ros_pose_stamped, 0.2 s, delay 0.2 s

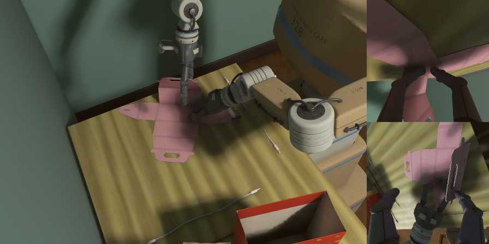R 463 -69 133, 20 30 -93, -51 -79 -36, 120, tips 0 -69 146, 0 67 147. L 450 -68 17, 52 -49 -70, 77 62 14, 9, tips 0 13 146, 0 -12 146. Base. Camera 740 626 960, -21 -57 -80, -90 43 -7
right_pose: {position: {x: 0.4633, y: -0.0686, z: 0.1330}, orientation: {x: -0.943, y: 0.278, z: -0.053, w: 0.173}}
right_gripper: {position: 0.1196}
right_thumb: {thumb_x: 0.0000, thumb_y: -0.0694, thumb_z: 0.1461}
right_index: {index_x: 0.0000, index_y: 0.0668, index_z: 0.1471}
left_pose: {position: {x: 0.4501, y: -0.0678, z: 0.0166}, orientation: {x: 0.421, y: 0.819, z: -0.107, w: 0.375}}
left_gripper: {position: 0.0086}
left_thumb: {thumb_x: 0.0000, thumb_y: 0.0133, thumb_z: 0.1457}
left_index: {index_x: 0.0000, index_y: -0.0118, index_z: 0.1460}
base: {forward: 0.0000, left: 0.0000, turn_left: 0.000}

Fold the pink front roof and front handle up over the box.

right_pose: {position: {x: 0.4484, y: -0.1172, z: 0.1650}, orientation: {x: -0.953, y: 0.281, z: -0.032, w: 0.111}}
right_gripper: {position: 0.1205}
right_thumb: {thumb_x: 0.0000, thumb_y: -0.0690, thumb_z: 0.1456}
right_index: {index_x: 0.0000, index_y: 0.0680, index_z: 0.1471}
left_pose: {position: {x: 0.4482, y: -0.0681, z: 0.0270}, orientation: {x: 0.425, y: 0.820, z: -0.103, w: 0.370}}
left_gripper: {position: 0.0295}
left_thumb: {thumb_x: 0.0000, thumb_y: 0.0135, thumb_z: 0.1458}
left_index: {index_x: 0.0000, index_y: -0.0329, index_z: 0.1520}
base: {forward: 0.0000, left: -0.0002, turn_left: 0.000}
